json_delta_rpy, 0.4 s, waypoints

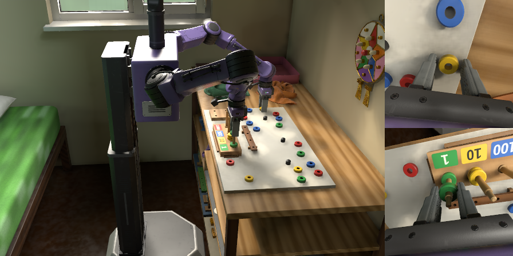R 361 -61 117, 0 0 -100, -4 100 0, 30. L 576 341 29, 0 0 -100, -3 100 0, 44. Base. Camera 101 -1481 920, 5 88 -48, 100 -6 0

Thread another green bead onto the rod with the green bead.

{"right": {"position": {"x": 0.2, "y": -0.7, "z": -42.8}, "rotation": {"roll": 0.2, "pitch": -0.3, "yaw": 0.0}, "grip": 0.01}, "left": {"position": {"x": -0.2, "y": 0.1, "z": 0.1}, "rotation": {"roll": 0.0, "pitch": -0.1, "yaw": 0.0}}}
